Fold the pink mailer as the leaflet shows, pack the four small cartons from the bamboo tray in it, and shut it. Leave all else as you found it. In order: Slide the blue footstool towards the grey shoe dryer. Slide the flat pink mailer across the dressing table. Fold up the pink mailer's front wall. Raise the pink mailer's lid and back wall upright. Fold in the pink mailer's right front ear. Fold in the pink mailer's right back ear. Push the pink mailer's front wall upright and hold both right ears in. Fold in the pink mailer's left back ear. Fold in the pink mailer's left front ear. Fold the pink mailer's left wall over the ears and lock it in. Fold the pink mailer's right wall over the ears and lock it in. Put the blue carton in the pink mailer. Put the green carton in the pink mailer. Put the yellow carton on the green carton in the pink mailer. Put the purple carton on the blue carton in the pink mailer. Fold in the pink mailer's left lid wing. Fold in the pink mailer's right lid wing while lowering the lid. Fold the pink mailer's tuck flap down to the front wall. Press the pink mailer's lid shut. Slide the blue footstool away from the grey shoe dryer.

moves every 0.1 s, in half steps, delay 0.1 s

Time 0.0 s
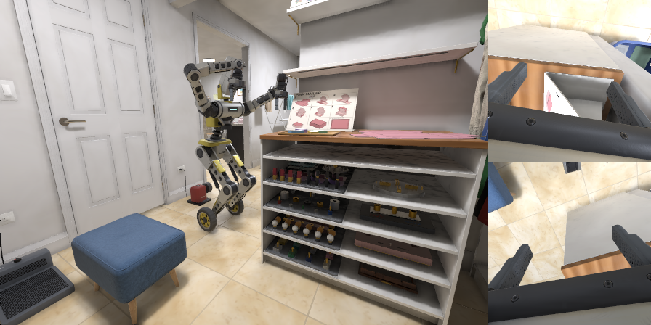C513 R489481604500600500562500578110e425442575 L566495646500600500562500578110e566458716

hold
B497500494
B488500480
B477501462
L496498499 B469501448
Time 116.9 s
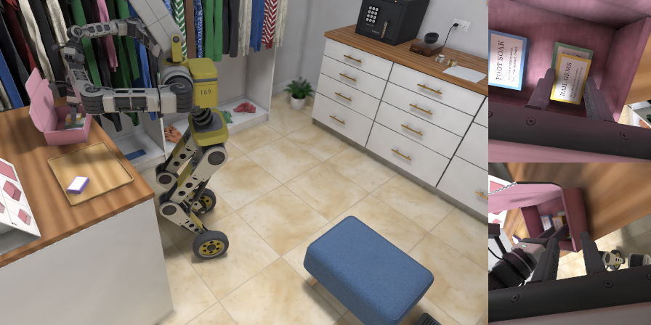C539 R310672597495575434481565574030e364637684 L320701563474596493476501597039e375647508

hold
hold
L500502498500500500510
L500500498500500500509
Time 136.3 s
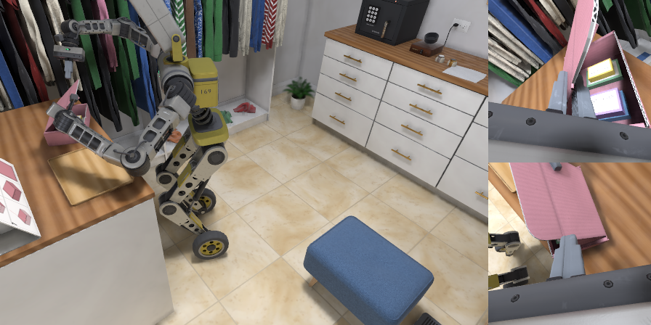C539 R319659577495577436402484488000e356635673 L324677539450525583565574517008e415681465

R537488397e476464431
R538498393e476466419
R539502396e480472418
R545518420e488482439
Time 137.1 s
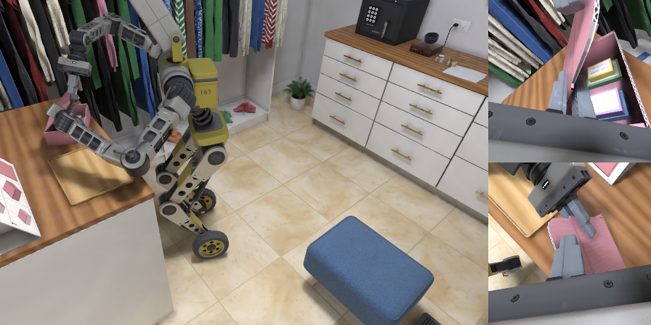C539 R336661544488576436403478492000e350624650 L324677540450525583565574516008e415681465

R525552503
R523558502 L498500500500498502500
R518558500 L498498500501498504500
R508552498
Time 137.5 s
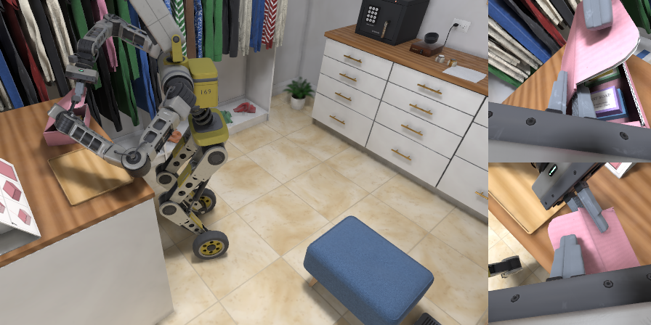C539 R340669544487575435403477493000e350627652 L325678540451526583564576514009e416681465

R496548499 L496496501503496504500
R487546498 L498496500504496507500
R484544499e493516493 L500496500502498510500
R482544504e495514495 L504498501500498512500
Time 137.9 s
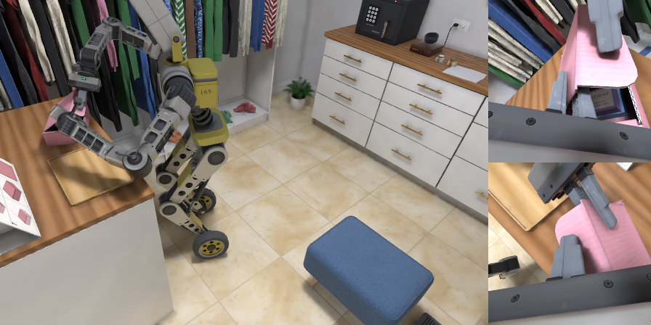C539 R340677544487575435403477493000e348630651 L325680540449525582560579514009e417682465

R485542507 L507504503499500516500
R492540510 L511514504498500521500
R498538511 L513518504496502523500
R500534510 L513520504494502524500
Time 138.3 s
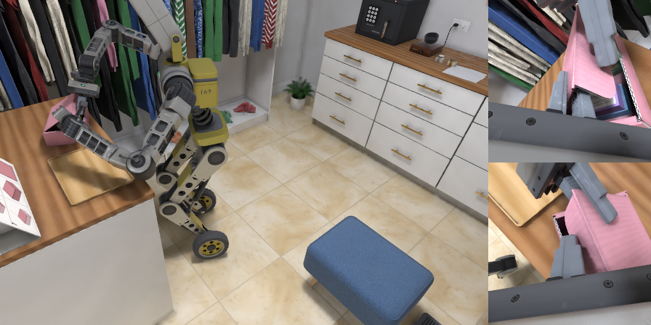C539 R338685544489575435403478492000e347633651 L326681540445520581549586513008e420685466

R502526508 L513520504496502521500
R502516508 L511516502497502517500
R504506507 L508514500496502513500
R515484511 L506510501498502509500
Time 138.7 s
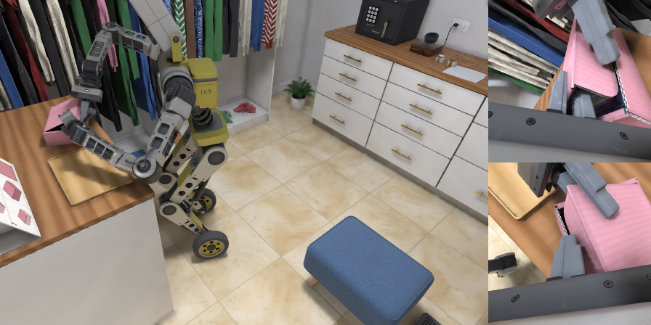C539 R339690546489576435403479492000e347635652 L327685540442513580534594509008e424691467

R524462518
R513444522
R490440522
R464456511
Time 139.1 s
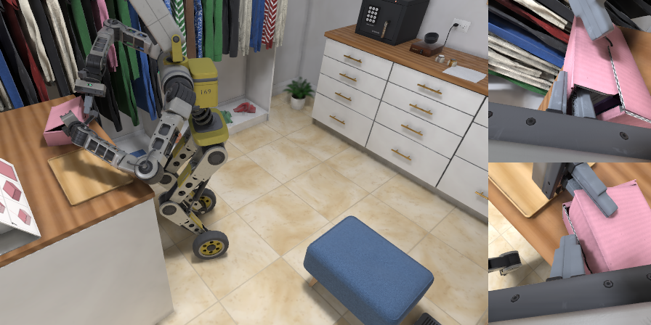C539 R342683549488576436403478492000e349632656 L328685541442513581532595507008e425692468

R444478497
R436498486e492506481 L500504500
R442510485
R467518490
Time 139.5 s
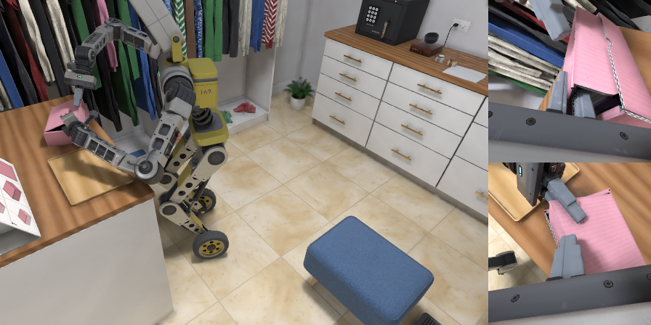C539 R331678549488576436403479492000e349632654 L328685541442513581531595507008e425692468

R491520498
R502512500
hold
hold
